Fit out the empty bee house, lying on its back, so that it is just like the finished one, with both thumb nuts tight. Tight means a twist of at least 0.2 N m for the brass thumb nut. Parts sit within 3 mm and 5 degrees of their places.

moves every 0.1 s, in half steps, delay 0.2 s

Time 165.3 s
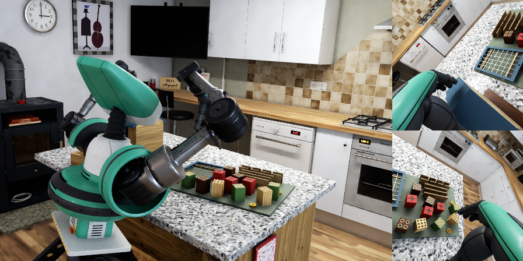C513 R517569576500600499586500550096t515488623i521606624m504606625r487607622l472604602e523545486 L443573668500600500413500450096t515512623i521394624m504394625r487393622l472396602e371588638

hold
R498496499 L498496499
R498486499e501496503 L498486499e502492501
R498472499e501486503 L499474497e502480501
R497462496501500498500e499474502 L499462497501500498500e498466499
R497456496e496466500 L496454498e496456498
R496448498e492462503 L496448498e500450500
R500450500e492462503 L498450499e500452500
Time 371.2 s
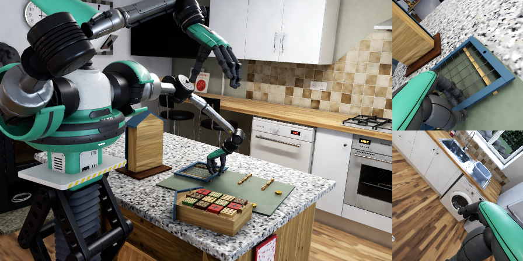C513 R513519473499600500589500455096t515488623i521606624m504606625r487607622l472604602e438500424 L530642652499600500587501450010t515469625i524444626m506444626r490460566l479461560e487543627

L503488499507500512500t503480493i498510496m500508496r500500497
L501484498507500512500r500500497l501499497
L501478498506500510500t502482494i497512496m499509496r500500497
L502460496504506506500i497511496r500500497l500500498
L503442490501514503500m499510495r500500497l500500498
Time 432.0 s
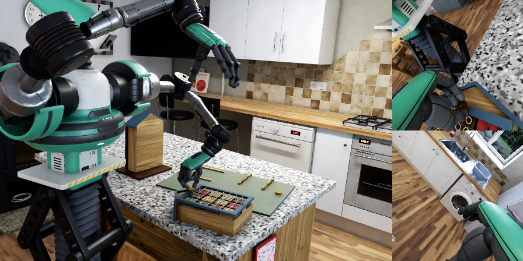C513 R512518473500600500589500455096t515488623i521606624m504606625r487607622l472604602e438500424 L501623564501600499599499511013t517468625i524439625m506442623r490460566l478461559e488540627

L503516504503618499500m500494504
L501514503502618501500t494502500m500492505
L499514502502618501500m501489506
L499512502504618500500t494502501i499504499m501487507e534496459
L499512502504604500500i499505499m502483508e523498471
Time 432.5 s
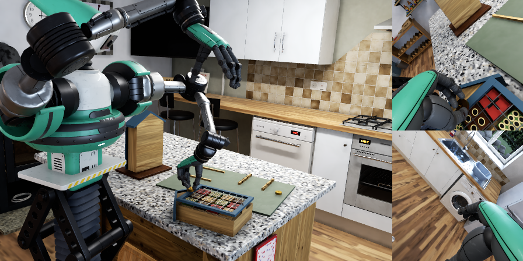C513 R513519473499600500589500455096t515488623i521606624m504606625r487607622l472604602e438500424 L501624563501600499561498421012t517468624i524435626m505447621r490460566l478461559e501538614

L499510502502562501500t497499500i499506499m502480510e512496484
L498510504502524501500t499498499i499507498m502477510e505502494
Li499508498m502474511e504502495
Lt501498500i499509498m502472511
Lt501497500i499509498m502469512
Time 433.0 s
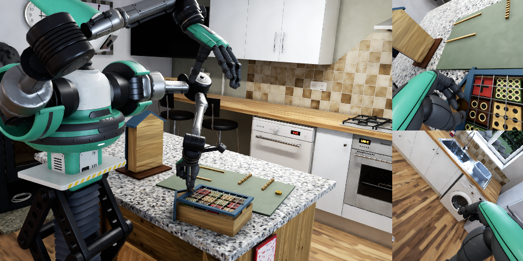C513 R513519473499600500589500455096t515488623i521606624m504606625r487607622l472604602e438500424 L501624563500600499518499402012t512469624i524435626m506449620r490460566l478461559e504538610

L498506504503498499500t502501500i498506498m502462511
L497494505503486499500t502507499i499500497m502457509
L499490506500464500500t503508500i499499498m502454507
L501496507500432500500i499495499m501463502
L501496503500408500500t501502500i500494501m499510498
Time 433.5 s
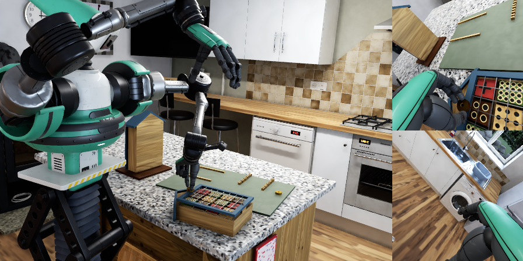C513 R513519473499600500589500455096t515488623i521606624m504606625r487607622l472604602e438500424 L501622563500600500532500405036t514474624i524437624m508411630r490460566l478461559e503537612

L500498500500396500500m499525497
L500500500500394500500i501497501m499524497
L500498500498394499500m500512498
L500498500497406501500
L499500502497446501500
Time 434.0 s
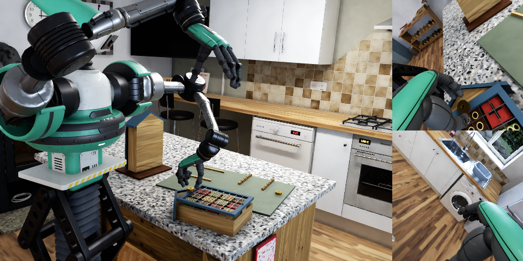C513 R513519473499600500589500455096t515488623i521606624m504606625r487607622l472604602e438500424 L501622564501600501595499468032t515476624i524430625m506428626r490460566l478461559e495539621

hold
L500500500500500500500
hold
L501500498
L501504498502500501500
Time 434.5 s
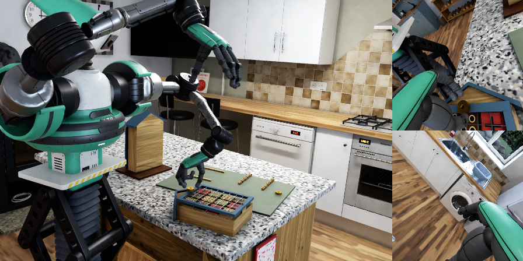C513 R513519473499600500589500455096t515488623i521606624m504606625r487607622l472604602e438500424 L501622564500600500600500492031t515476624i524430625m507430626r490460566l478461559e491540624

L499510497
L498512499502500501500
L498510499
Le507494495
L500502500
